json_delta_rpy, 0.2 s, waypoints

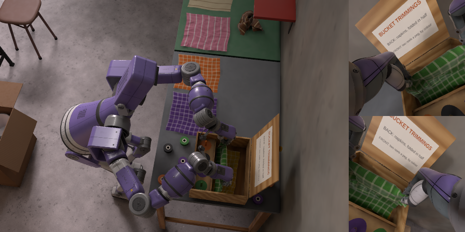R 610 -245 961, 11 0 -99, 99 0 11, 0, tips 15 30 124, 20 43 123, 4 45 125, -13 47 122. L 611 -64 961, 11 0 -99, -99 0 -11, 0, tips 15 -32 124, 21 -46 124, 4 -45 125, -12 -47 122. Base. Camera 481 -859 2583, -7 49 -87, 99 14 -1

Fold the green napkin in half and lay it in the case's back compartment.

{"right": {"position": {"x": 20.1, "y": 2.1, "z": -19.9}, "rotation": {"roll": 0.2, "pitch": -2.1, "yaw": 0.0}, "thumb": {"thumb_x": 0.8, "thumb_y": 8.8, "thumb_z": -2.3}, "index": {"index_x": 0.0, "index_y": -1.7, "index_z": -0.3}, "middle": {"middle_x": 0.3, "middle_y": -1.5, "middle_z": -0.8}, "ring": {"ring_x": 0.0, "ring_y": 0.4, "ring_z": 0.0}}, "left": {"position": {"x": 19.0, "y": 2.3, "z": -19.9}, "rotation": {"roll": 0.3, "pitch": -1.6, "yaw": 0.0}, "thumb": {"thumb_x": 0.2, "thumb_y": -7.3, "thumb_z": -2.0}, "index": {"index_x": -0.7, "index_y": 4.9, "index_z": -1.7}, "middle": {"middle_x": 0.2, "middle_y": 0.6, "middle_z": -1.4}}, "base": {"forward": 0.0, "left": 0.2, "turn_left": 0.0}}
